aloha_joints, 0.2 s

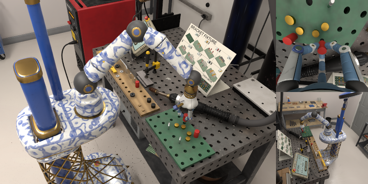R joints 5 44 -37 96 32 52 -124, 485 -254 73, 0 0 -100, 36 93 0, 18, tips 0 -17 146, 14 9 146, -15 9 146. Torso joints 568. Base. Camera -161 -922 1031, 36 66 -66, 88 -47 0
[0.091, 0.762, -0.638, 1.669, 0.559, 0.901, -2.157, 0.13, 0.000, -0.017, 0.146, 0.014, 0.009, 0.146, -0.015, 0.009, 0.146, 0.568, 0.000, 0.000, 0.000]

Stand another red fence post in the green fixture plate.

[0.095, 0.768, -0.633, 1.670, 0.562, 0.894, -2.158, 0.10, 0.000, 0.008, 0.131, -0.016, -0.009, 0.121, 0.015, -0.011, 0.122, 0.568, 0.000, 0.000, 0.000]
